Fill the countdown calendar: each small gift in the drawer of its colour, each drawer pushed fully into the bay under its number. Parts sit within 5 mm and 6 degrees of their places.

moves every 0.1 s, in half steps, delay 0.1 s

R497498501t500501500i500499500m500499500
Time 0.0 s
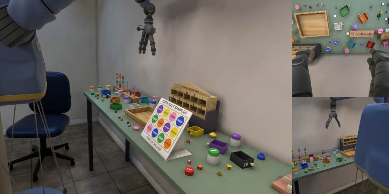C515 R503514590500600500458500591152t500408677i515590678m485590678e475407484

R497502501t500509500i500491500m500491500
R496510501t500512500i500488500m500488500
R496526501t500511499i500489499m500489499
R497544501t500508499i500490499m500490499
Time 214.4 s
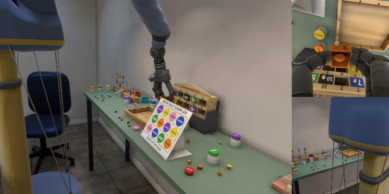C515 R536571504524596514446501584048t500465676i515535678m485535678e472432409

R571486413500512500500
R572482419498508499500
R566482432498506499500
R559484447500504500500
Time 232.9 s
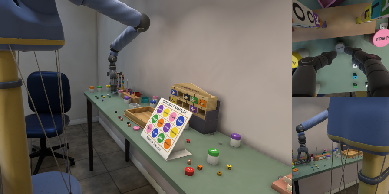C515 R431600671500600500533500405027t500480677i515519678m485540678e489466594

Rm500488500
Rm500488500
Rm500488500
R499500502t500502499i500499499m500500499
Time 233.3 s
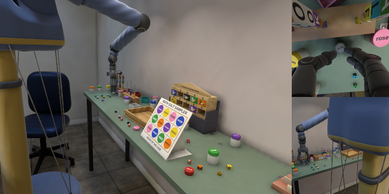C515 R431600671500600500533500405020t500480677i515519678m485525678e489466594

R502502501t500506498i500496499m500499499
R506502502t500499500i500501500m500495500
R506504502t500498501
R504506501
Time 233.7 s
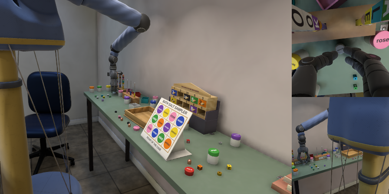C515 R432601672500600500533500405016t500481676i515518678m485521678e489467594

R502508501
R500508500
R497508500
R497508500
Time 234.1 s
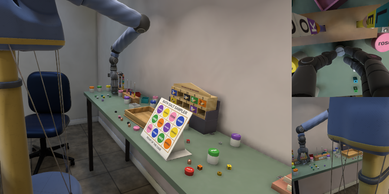C515 R433604672500600500533500405017t500480677i515519678m485519678e488468594

R497510500
R498510499
R498496499
Ri500497500
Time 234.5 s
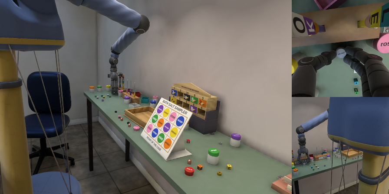C515 R433604672500600500533500405019t500478677i515521678m485519678e488468594

R497496500
hold
Ri500497499
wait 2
Rt500516494i500488496m500507500
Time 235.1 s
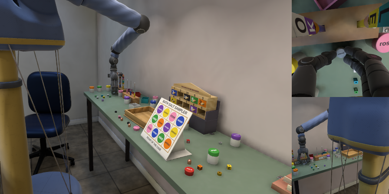C515 R433604672500600500533500405018t500479677i515519678m485519678e488468594

Rm500512503
Rt500513495i500491497m500512503
Rt500502499i499495498m500512502
Rt500498501i497501500m500513502
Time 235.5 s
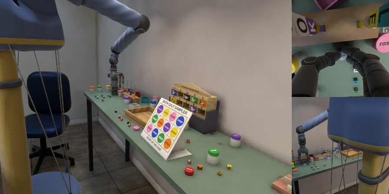C515 R433604672500600500533500405006t500493672i515511675m485531681e488468594

Rt500504498i500494497m500513501
Rt500508496m500513501
Rt500509495i500495498m500513500
Rm500513500
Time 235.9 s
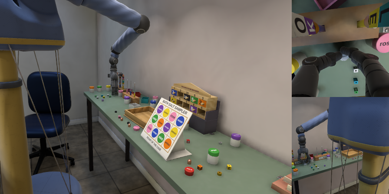C515 R433604672500600500533500405010t500496670i515508674m485549682e488468594

Rm500513499
Rt500504498m500513499
Rm500513499
R497496500t500482507i500511504m500508496
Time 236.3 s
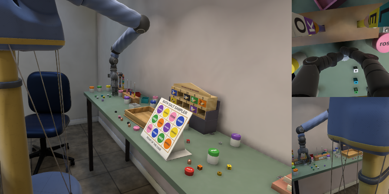C515 R433604672500600500533500405016t500497669i515508674m485563682e488468594

R496486499m500500496
R495474496m500496498
R494470492500498500500m500490499
R487470484500494500500m500488500
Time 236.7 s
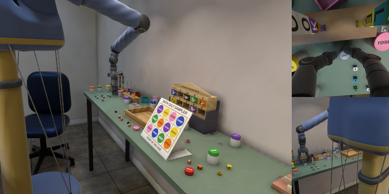C515 R432601672500600500533500405039t500480676i515518678m485564678e489466593

R482472480500492500500m500488500
R481476479500490500500m500488500
R484492485498490499500m500488500
R489510491498490499500m500488500
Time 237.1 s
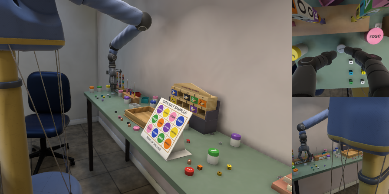C515 R429596667500600500539500408031t500480676i515519678m485547678e491463592

R495524496m500488500
R497526497500498500500m500488500
R498514499m500488500
Rm500488500
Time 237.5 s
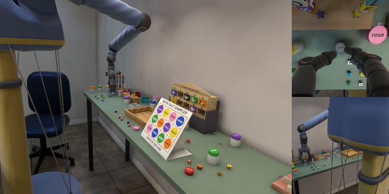C515 R429601667500600500542500409025t500480676i515519678m485535678e490466593

R497498500m500488500
Rt500501500i500499500m500500499
Rt500508498i500495499m500498499
Rt500501500i500500501m500499500
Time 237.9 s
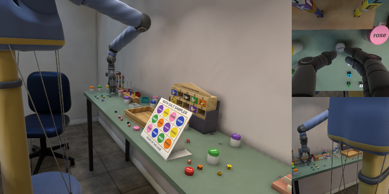C515 R429601667500600500542500409017t500482676i515517678m485526677e490466593

R500500500t500504499i500497499m500493499
R502502501t500496501i500503500m500496500
R503502503m500496500
R505504504500498500500t500496501i500503501m500498501
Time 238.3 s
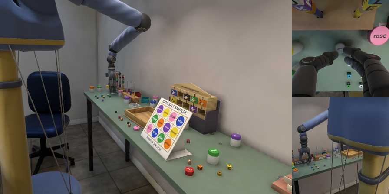C515 R430602667500600500542500409015t500481676i515518677m485520677e490466593

R503506503
R499508502
R497508500
R497508500
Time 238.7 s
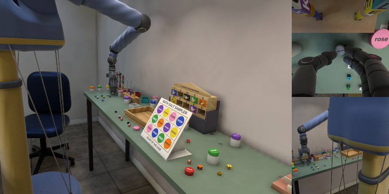C515 R430604667500600500543500410017t500480676i515519678m485519678e489467593

R497508500
R497512500
R497496500
Ri500499500
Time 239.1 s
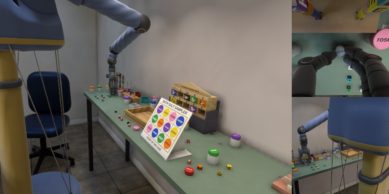C515 R430604667500600500543500410017t500480676i515520678m485519678e489468593

hold
Ri500499500
R498498499
hold
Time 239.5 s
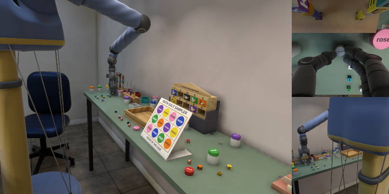C515 R430604668500600500543500410018t500479676i515520678m485519678e489468593

Rt500512497i500488495m500506499
Rt500515495i500488496m500512503
Ri500490497m500512503
Rt500507497m500512502
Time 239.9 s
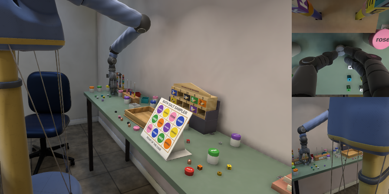C515 R430604667500600500543500410015t500486675i515518678m485529680e490467592

Rt500506497i499490496m500513502
Rt500505498i499489496m500513502
Ri499489496m500513501
Ri499490496m500513500
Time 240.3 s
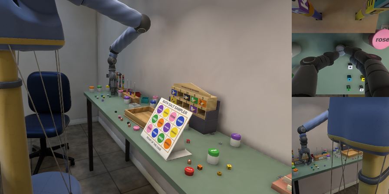C515 R430604667500600500543500410022t500486675i515518678m485542682e489467592

hold
hold
hold
R497494497
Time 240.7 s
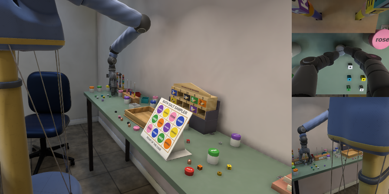C515 R430603667500600500543500410027t500486675i515518677m485553682e490467592

R497484495
R496470483500502500500m500513499
R493460468500506500500
R492464444500516500500m500513499
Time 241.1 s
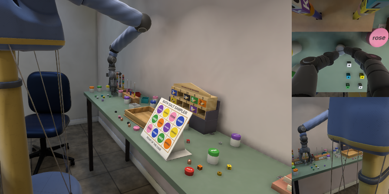C515 R430599665500600500542500409030t500486675i515517677m485559682e492465590

R490472427500532500500m500513498
R489482419500550500500m500513498
R489488419498564499500m500512497
R494492422497572500500
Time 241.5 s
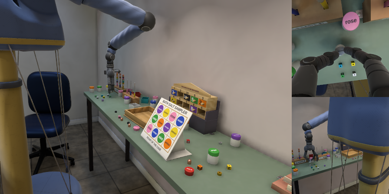C515 R428594647500600501508501400039t500486675i515517677m485577679e499467578

R499494429499576502500e524518439
R503492433500578500500e524502445
R506490433498578499500e526480456
R512488435497578500500e527478452
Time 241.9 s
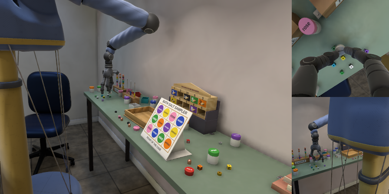C515 R429593633500600501453501412041t500486675i515517677m485581678e504467567

R516488436499578502500e525496435
R521486437500578500500e524504427
R524486437500578500500
R527486439500580500500
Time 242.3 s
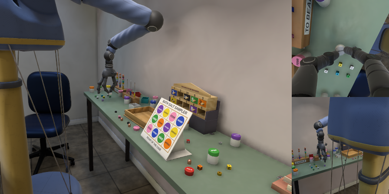C515 R433590621500600501416501446041t500486675i515517677m485581678e509467552

R528486440498580499500
R528484443498578499500
R533484444500578500500e520470431
R536486444500578500500e522454435
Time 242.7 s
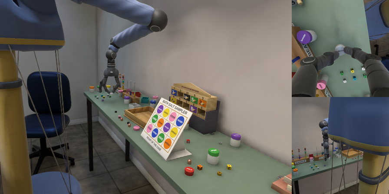C515 R441587606500600500400500509041t500486675i515517677m485581678e513465536

R539486446500578500500e518462427
R539490446499578502500
R542490449499578502500
R543492450500576500500
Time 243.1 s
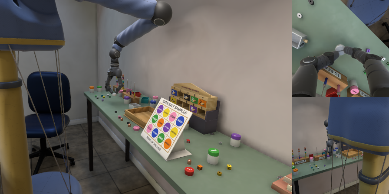C515 R449586596500600500417500556041t500486675i515517677m485581678e516460520

R547494456498576499500e504488416
R550498458498578499500e502488419
R553498461500578500500e496488419
R556502463500578500500e496490417
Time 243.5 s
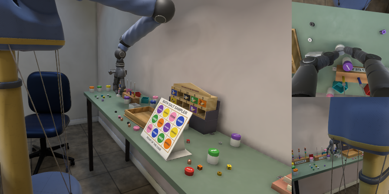C515 R460585587500600500461500592041t500486675i515517677m485581678e516458503

R562504465500576500500e492492424
R569510466500570500500e490494427
R576512467501560498500
R571516470501542498500e485506433
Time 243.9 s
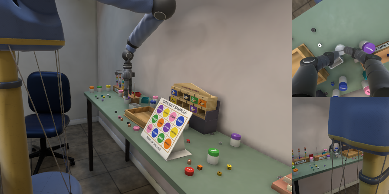C515 R476587578500600500519500598041t500486675i515517677m485581678e514456488

R560520474500526500500
R538520482
R519514492500502497500
R505508497500500497500
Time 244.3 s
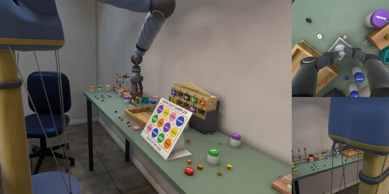C515 R486592574500600500531500595041t500486675i515517677m485581678e513458482

hold
hold
hold
R496504499500494500500
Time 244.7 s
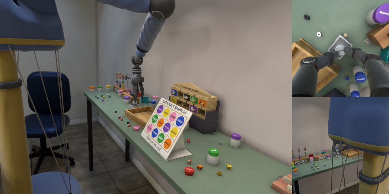C515 R486592574500600500531500595041t500486675i515517677m485581678e512458481

R493512499500490500500
R494518501500492500500
R497520500
R497520500
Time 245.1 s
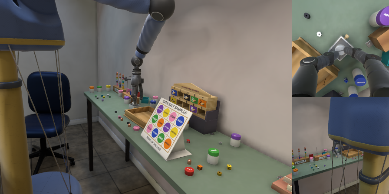C515 R486596574500600500526500597041t500486675i515517677m485581678e512460482

R497518500
R497512500
R497508500
hold
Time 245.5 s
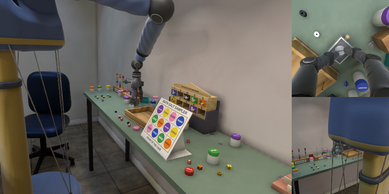C515 R486600574500600500526500597041t500486675i515517677m485581678e512462483

hold
hold
R499496502t500496502i500502501m500491500
R497494503m500488500
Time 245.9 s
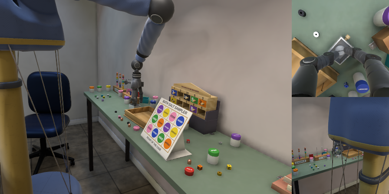C515 R486600574500600500526500597040t500485675i515517677m485578678e512462483

R497484503m500488500
R497476500m500488500
R497474500500504497500m500488500
R496480502498512496500m500488500e503492503
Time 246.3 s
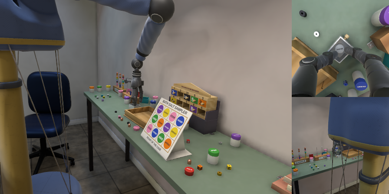C515 R486596574501600500527500596036t500482677i515519678m485562678e512460482

R493486502498524493500m500488500e503496518
R491492505496536489500m500488500
R487494510491550485500m500488500
R485494511488558483500m500488500
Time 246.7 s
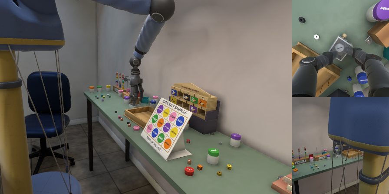C515 R485595575507600496551500586029t500482677i515519678m485547678e513461489

R484496513486556483500m500488500e511512587
R485498511486550486500m500488500e514492597
R488496511490534490500m500488500e512480580
R492496506494520495500m500488500e506484549
